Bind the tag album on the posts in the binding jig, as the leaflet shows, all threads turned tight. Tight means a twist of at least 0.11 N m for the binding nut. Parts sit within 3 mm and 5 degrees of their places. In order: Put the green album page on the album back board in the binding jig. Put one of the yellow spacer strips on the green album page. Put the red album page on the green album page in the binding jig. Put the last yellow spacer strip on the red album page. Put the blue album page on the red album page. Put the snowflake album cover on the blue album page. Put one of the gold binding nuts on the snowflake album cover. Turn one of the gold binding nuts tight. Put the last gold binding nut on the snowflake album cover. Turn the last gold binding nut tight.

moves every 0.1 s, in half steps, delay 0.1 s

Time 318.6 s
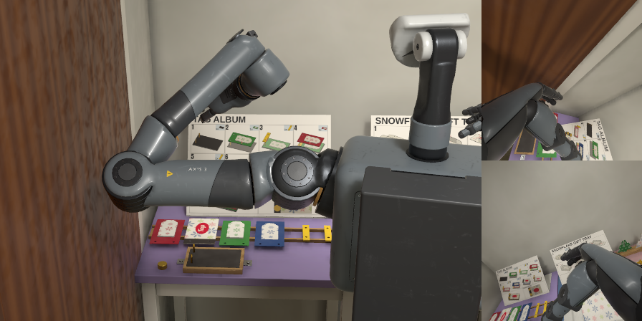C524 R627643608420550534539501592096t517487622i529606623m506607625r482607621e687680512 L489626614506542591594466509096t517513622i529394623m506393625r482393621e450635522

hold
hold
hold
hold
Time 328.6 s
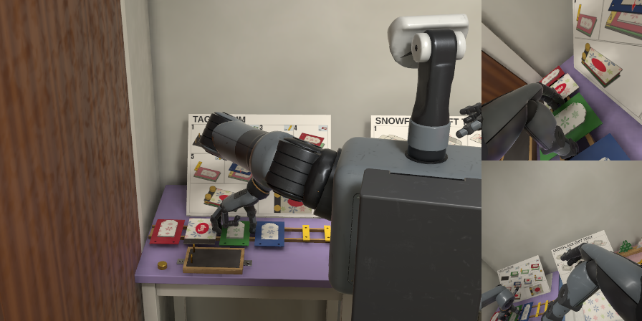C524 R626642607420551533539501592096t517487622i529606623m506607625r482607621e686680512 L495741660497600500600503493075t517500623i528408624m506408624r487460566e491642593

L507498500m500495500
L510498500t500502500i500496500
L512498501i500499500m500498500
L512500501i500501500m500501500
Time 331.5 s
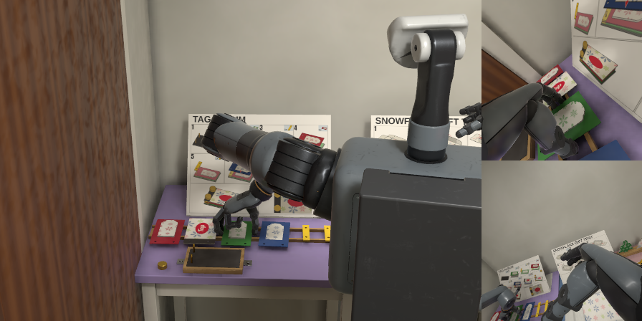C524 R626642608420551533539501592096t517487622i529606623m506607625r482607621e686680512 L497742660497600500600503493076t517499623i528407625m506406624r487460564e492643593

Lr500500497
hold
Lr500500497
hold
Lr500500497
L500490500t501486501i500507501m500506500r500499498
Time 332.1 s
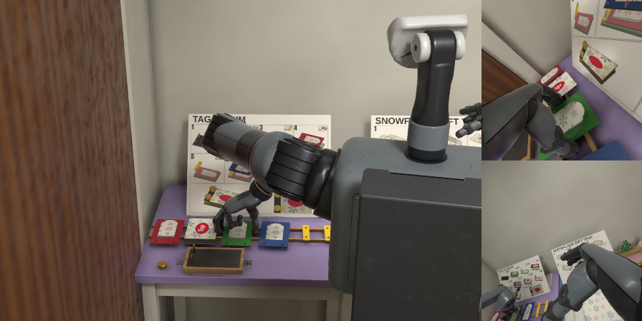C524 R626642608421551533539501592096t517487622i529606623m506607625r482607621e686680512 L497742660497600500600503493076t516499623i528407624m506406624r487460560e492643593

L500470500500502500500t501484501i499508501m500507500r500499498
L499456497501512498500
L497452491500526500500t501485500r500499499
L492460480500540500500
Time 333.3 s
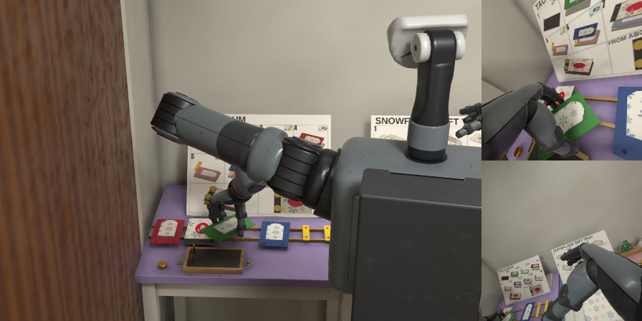C524 R626642608420551533539501592096t517487622i529606623m506607625r482607621e686680512 L490730645499600502559503419075t516498624i528407625m506406625r486458557e465622570

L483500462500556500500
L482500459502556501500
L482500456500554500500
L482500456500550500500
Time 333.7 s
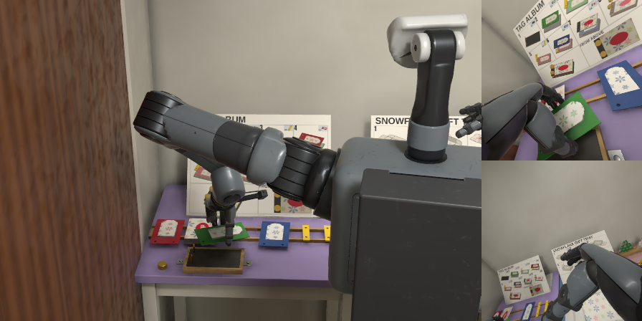C524 R626642608420551533539501592096t517487622i529606623m506607625r482607621e686680512 L487730636499600503520503402075t516498624i528407625m506406625r486458557e460617558

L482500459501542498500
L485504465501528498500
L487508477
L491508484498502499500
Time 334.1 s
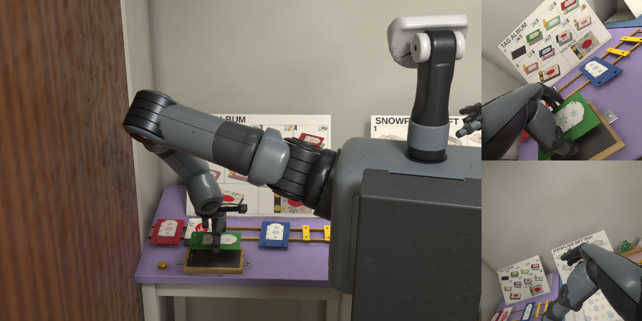C524 R626642607420551533539501592096t517487622i529606623m506607625r482607621e686680512 L483731628500600503493503400063t517491624i527412625m506411625r486458557e458615552

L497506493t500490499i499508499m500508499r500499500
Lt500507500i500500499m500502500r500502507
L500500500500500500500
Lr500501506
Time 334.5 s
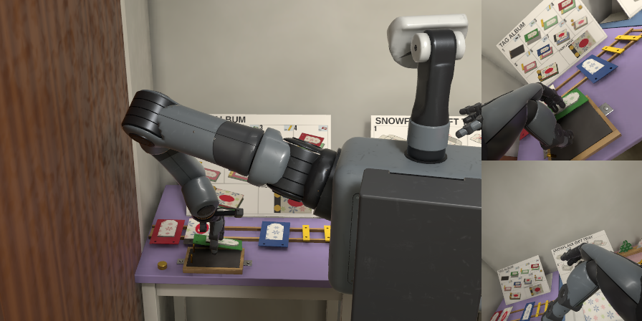C524 R626642608421551533539501592096t517487622i529606623m506607625r482607621e686680512 L483732627501600503493503400051t517484624i527418624m506417624r487459560e458615551

Lt500503500i500500501m500500501r500500505
L502498511496498502500t500506500i500495500m500495500
L502494528489496505500t500510500i501490500m500490500
L502492540486496507500t500515500i501485500m500485500
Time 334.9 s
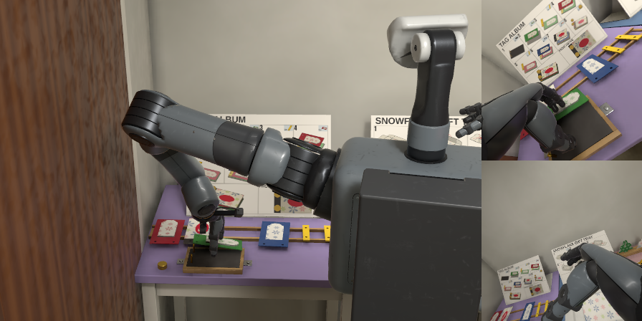C524 R626642607421551533539501592096t517487622i529606623m506607625r482607621e686680512 L483731628499600501494500400063t517493624i527413625m506413625r487459566e458616553

L502492547486496507500i501489500
L502496547486496507500
L502502547484496509500
L503504541487496508500
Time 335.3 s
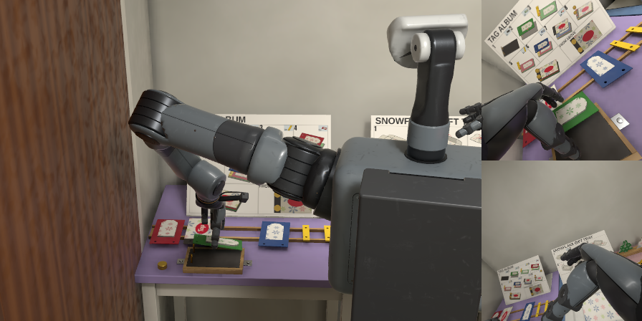C524 R626642608421551533539501592096t517487622i529606623m506607625r482607621e687680512 L483730637494599489497489401090t517506624i528400625m506400625r487459566e461618562

L503506531489496505500
L502504516
L499502504
hold
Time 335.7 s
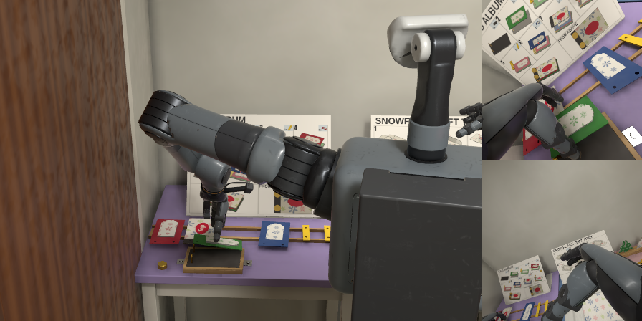C524 R626642608421551533539501592096t517487622i529606623m506607625r482607621e687680512 L483732643491598482500482402090t517507624i528400625m506400625r487459566e464620566

hold
L498506499502500501500
L497516498503500502500
L498520496
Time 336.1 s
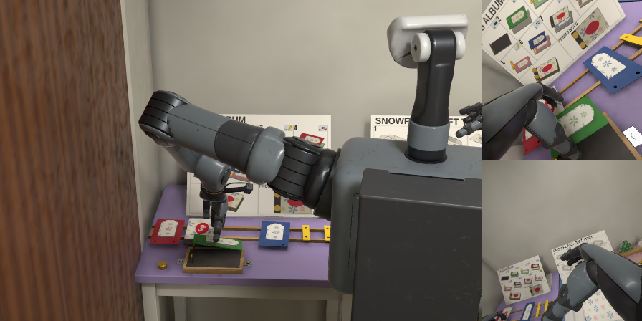C524 R626642607421551533539501592096t517487622i529606623m506607625r482607621e687680512 L483732643490598483500483401090t517507624i528400625m506400625r487459566e464621567

L498518496503500499500
L498518499
L498518499502500501500
L500514500
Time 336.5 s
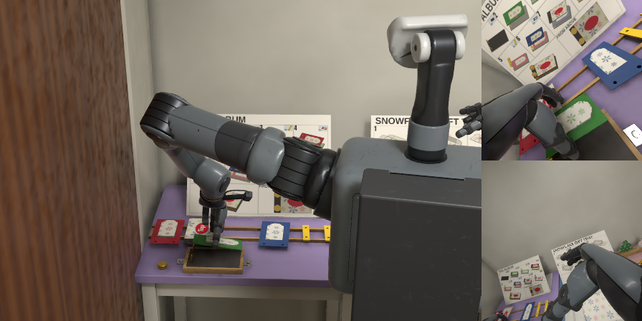C524 R626642607421551533539501592096t517487622i529606623m506607625r482607621e686680512 L482737642490598485500485401090t517507624i528400625m506400625r487459566e464623568

L500508500
hold
Lm500499500
hold
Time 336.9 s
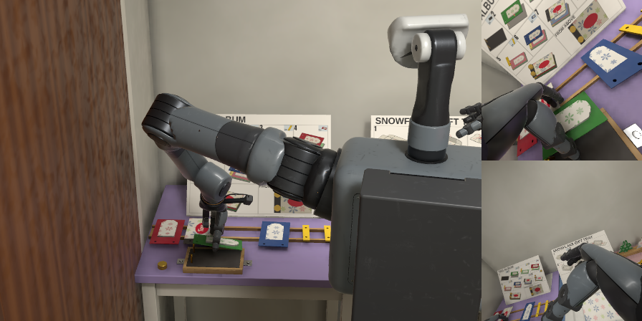C524 R626642607420551533539501592096t517487622i529606623m506607625r482607621e686680512 L482738642490598486500486401090t517507624i528400625m506401625r487459566e464623569

Lm500499500
Lt500498500i500503500m500502500
L499504494t500492500i499508500m500508500
L500504490t500489500i499512500m500512500
Lt500490499i499511499m500512500
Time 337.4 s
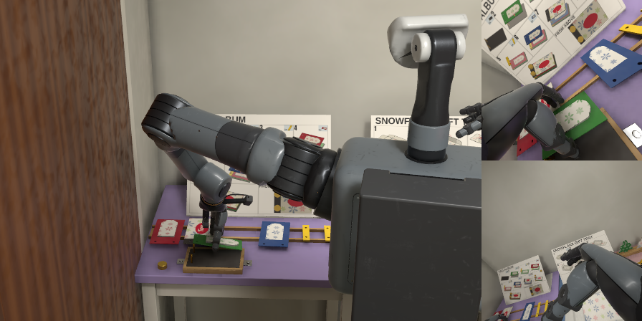C524 R626642608420551533539501592096t517487622i529606623m506607625r482607621e686680512 L482738642490598486500486401076t517500624i528408625m506406624r487459566e464623568

Lt500491500i499510500m500512501
Lt499500500i500499500m500500501
Lt500496501i500498501m500501500r500500498
Lt500492501i500499500m500503499r500500497
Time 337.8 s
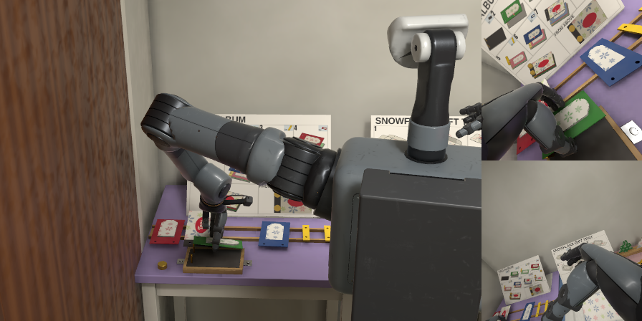C524 R626642607420551533539501592096t517487622i529606623m506607625r482607621e686680512 L482738641490598485500485401069t517497624i527412625m506410625r487459566e464623568

Li500502500
Lt500491500i500504500m500506499r500500497
L500500500t500491500i500504500m500507499r500500497
hold
Li500504500r500500497
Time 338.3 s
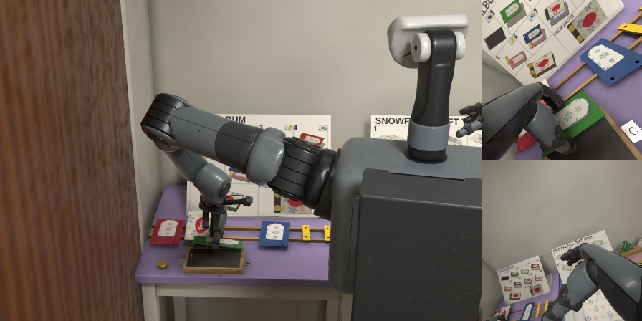C524 R626642607421551533539501592096t517487622i529606623m506607625r482607621e686680512 L482738641490598485500485401068t517495624i527413625m506410624r487459562e464623568

hold
hold
Lr500499497
hold
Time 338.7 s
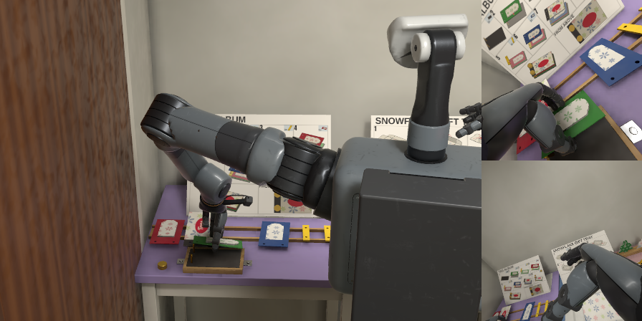C524 R626642607421551533539501592096t517487622i529606623m506607625r482607621e686680512 L482738641490598485500485401068t517495624i527413625m506410624r487459559e464623568

hold
L501494498
L501486498m500507500r500499499
L499478497504500498500
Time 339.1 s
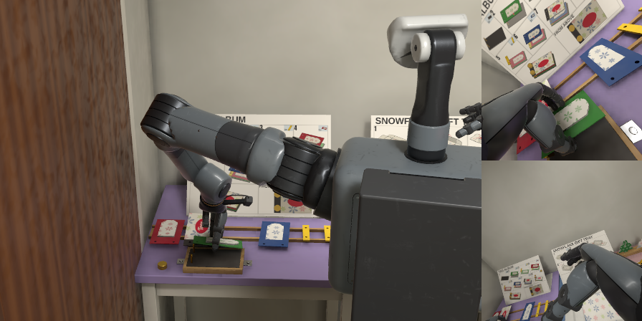C524 R626642608421551533539501592096t517487622i529606623m506607625r482607621e686680512 L482737641490598485500485401067t517495624i527414625m506410624r487458557e464622567

L498472492508502496500t500490500i500503500m500509499
L496472481511502495500
L494476469512502493500
L494484459514504490500
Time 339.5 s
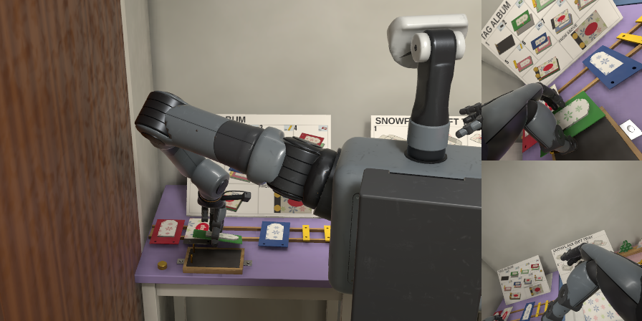C524 R626642608420551533539501592096t517487622i529606623m506607625r482607621e686680512 L482732639492599491498491400064t517494624i527417625m506409625r486457556e461618560

L493492454516504491500
L494498452514504493500
L495502453511504495500
L497504462508502496500
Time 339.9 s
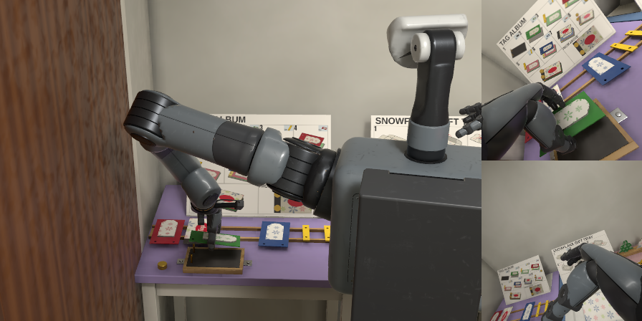C524 R626642607420551533539501592096t517487622i529606623m506607625r482607621e686680512 L480730629498600502495502400064t517494624i527417625m506409625r486457556e458615551

L498504472505502496500t501491500i500502500m500511499
L497504486t501491499i500505499m500507499
Lt500502500i500500499m500500501r500502511
L500502500i500499500
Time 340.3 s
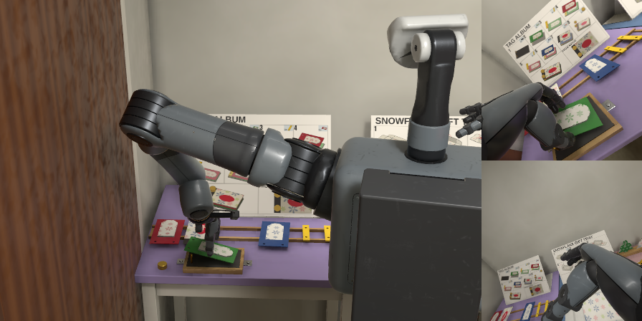C524 R626642607420551533539501592096t517487622i529606623m506607625r482607621e686680512 L480731624501600506494506400047t517483624i527421624m506420624r486457556e457614548

hold
Lr500500503
L502500501501502503500t500504500i500497500m500497500
L505502506498506511500t500509500i501491500m500491500
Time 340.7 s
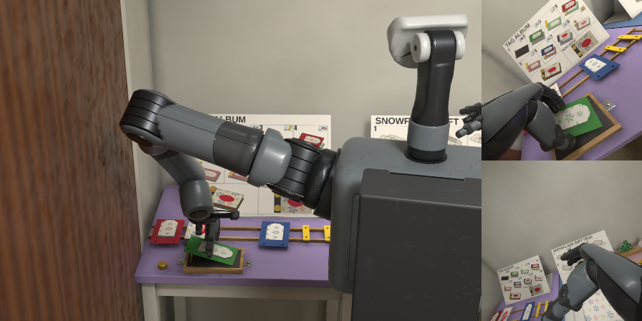C524 R626642607421551533539501592096t517487622i529606623m506607625r482607621e686680512 L480731624500600505494505400053t517488624i527418625m506418625r487459567e457614549

L510506510496510517500t500514500i501486500m500486500
L511506512496512519500t500517499i501484500m500483500
L511506512496512519500i501491500
L510504510498510518500i501494500
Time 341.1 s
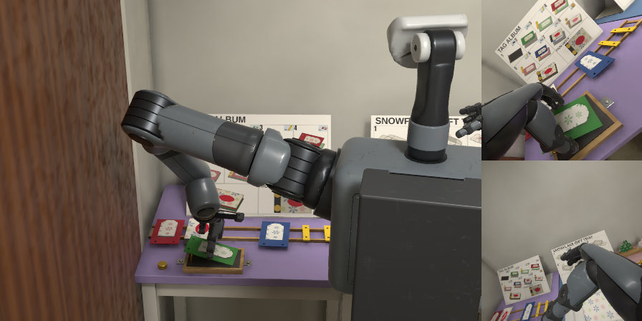C524 R626642608421551533539501592096t517487622i529606623m506607625r482607621e687680512 L481732626489599504486502401085t517504624i528402625m506402625r487459567e458615552

L508502506498508513500
L507502505499506509500t500501500
L502502504498502506500
hold
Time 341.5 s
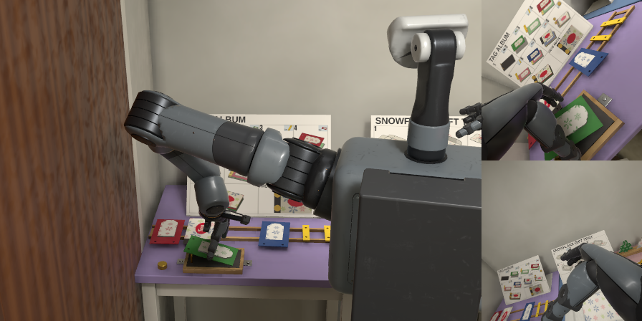C524 R626642607421551533539501592096t517487622i529606623m506607625r482607621e687680512 L483733628480598503480499402093t517508623i529399625m506399625r487459567e459616555

L500500500500500500500
hold
hold
hold
L498506499502500501500
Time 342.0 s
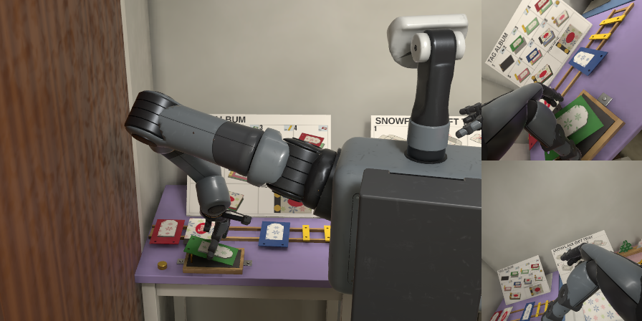C524 R626642607421551533539501592096t517487622i529606623m506607625r482607621e686680512 L483733628479598503480499402093t517508623i529399625m506399625r487459567e459616555

L497512501
L496514502502500501500
L496512502502500501500
L497512501
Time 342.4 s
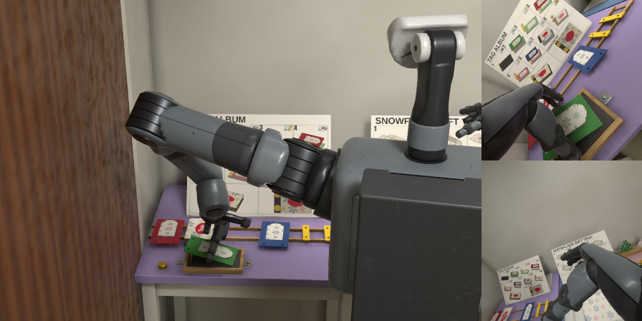C524 R626642608421551533539501592096t517487622i529606623m506607625r482607621e686680512 L482735628479598504480500402093t517508623i529399625m506399625r487459567e459618556

L498512499
L498510499
L500506500
hold
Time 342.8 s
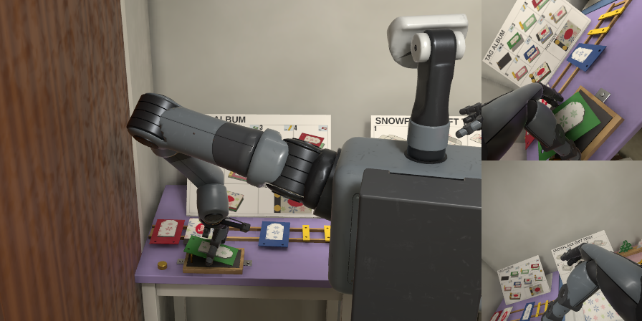C524 R626642607421551533539501592096t517487622i529606623m506607625r482607621e686680512 L482737628479598504480500402093t517508623i529399625m506399625r487459567e459619557

hold
hold
Lt500493501i499505500m500505500
Lt500487501i499511500m500511500
Lt500487500i499511500m500512500
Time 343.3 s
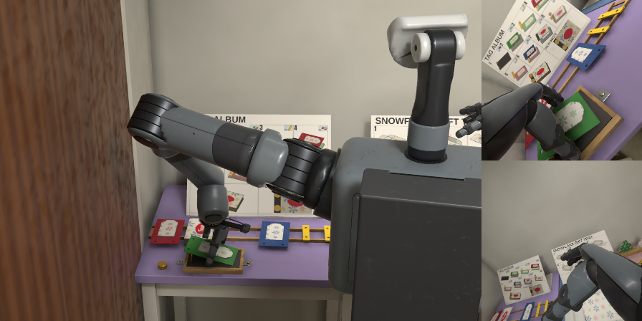C524 R626642607421551533539501592096t517487622i529606623m506607625r482607621e686680512 L482737628479598504480500402082t517502624i528404625m506403625r487459567e459619557

Lt500493500i499506500m500505500
Lt500499500i500498500m500499500r500500499
Lt501494502i500500501m500500499r500500497
Lm500501500
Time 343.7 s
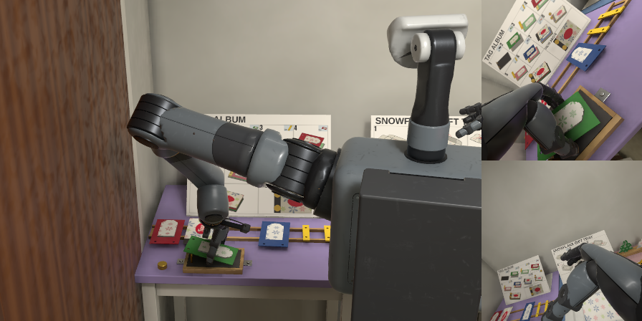C524 R626642608421551533539501592096t517487622i529606623m506607625r482607621e686680512 L482737628479598504480500402078t517500624i528405625m506405625r487459566e459619557

Lt501492501i500505501m500505500r500500497
Lt500493500i500505500r500500497
Lr500500497
Lr500500497
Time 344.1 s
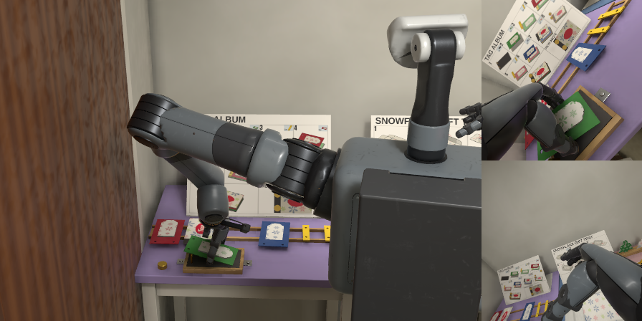C524 R626642608421551533539501592096t517487622i529606623m506607625r482607621e686680512 L482737628479598504480500402076t517499624i528407625m506406625r487459562e459619557

Lr500500497
hold
Lr500499497
hold
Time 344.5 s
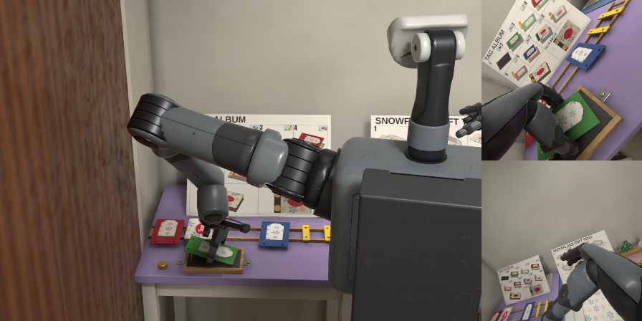C524 R626642608421551533539501592096t517487622i529606623m506607625r482607621e686680512 L482737628479598504480500402076t517499624i528407625m506407625r487459559e459619557

L500498500
L500492500r500499499
L499486497500496493500
L501482496500492486500
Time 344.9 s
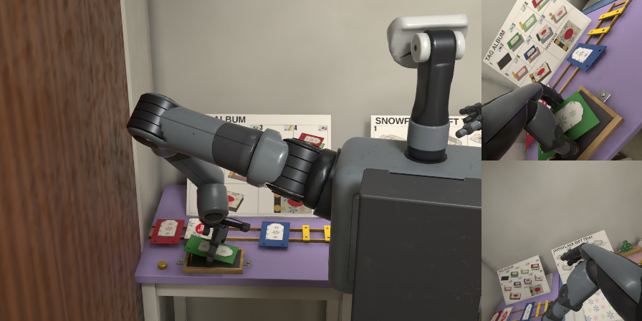C524 R626642608421551533539501592096t517487622i529606623m506607625r482607621e686680512 L482736628480598504481500402076t517499624i528407625m506407625r487458557e459618556

L503482492501488481500
L504482491500488478500
L502486489499488480500
L501492491498490482500
